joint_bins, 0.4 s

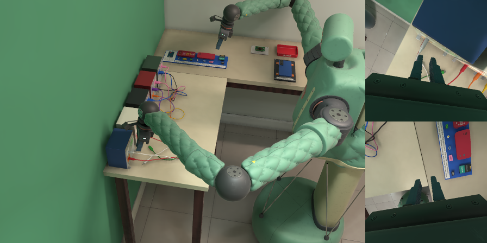R joints 128 81 -116 131 -90 85 -130, 590 -423 201, 26 0 -97, -2 -100 0, 23. L joints 98 50 -100 98 -99 79 -113, 865 307 101, 25 8 -97, 30 -95 0, 17. Torso joints 543. Base. Camera 492 1458 1366, 11 -72 -68, -99 -16 1

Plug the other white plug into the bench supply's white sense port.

129 128 129 128 129 129 128 53 127 120 120 135 122 143 229 39 125 128 128 128
